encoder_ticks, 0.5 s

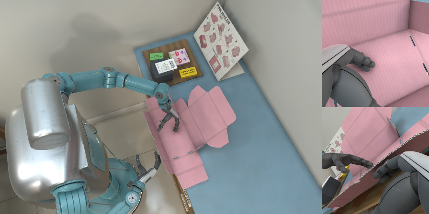R joints -19 22 -20 106 112 -20 -8, 332 -59 56, 14 99 -5, 97 -15 -17, 79, tips 15 0 125, 21 93 126, 4 96 125. L joints 53 22 -58 73 73 -70 58, 479 37 59, -54 -60 -60, -76 4 65, 96, tips 15 12 123, 21 -105 124, 5 -108 125. Torso joints 390. Base. Camera 329 -442 1354, 11 43 -90, 94 -33 -4
1832,2296,1820,3259,3321,1815,1953,79,15,0,125,21,93,126,4,96,125,2652,2298,1385,2876,2883,1250,2703,96,15,12,123,21,-105,124,5,-108,125,390,0,0,2048

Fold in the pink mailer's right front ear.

1868,2455,1910,3175,3397,1637,1961,78,15,0,124,21,93,126,4,94,126,2651,2291,1382,2854,2892,1239,2695,96,15,11,123,21,-105,124,-4,-120,123,389,0,0,2048
